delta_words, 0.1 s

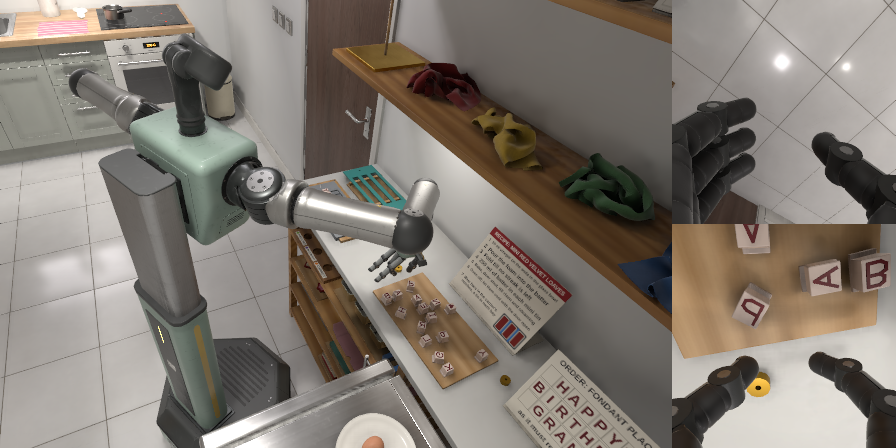R 277 1003 945, -5 100 -1, -93 -5 -37, 35, tips 0 -28 145, 23 102 129, 0 26 147, -23 102 130. L -727 1109 1555, -1 100 -1, -87 0 49, 40, tips 0 29 145, 23 -28 147, 0 -28 147, -23 -28 147. Base. Camera 1104, 4 66 75, 100 -6 0

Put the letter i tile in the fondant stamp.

R right 27 down 1 near 48 cw 1t500500500i500500500m500499500r500502499 L right 0 open 1t500500500i500501500m500501500r500501500
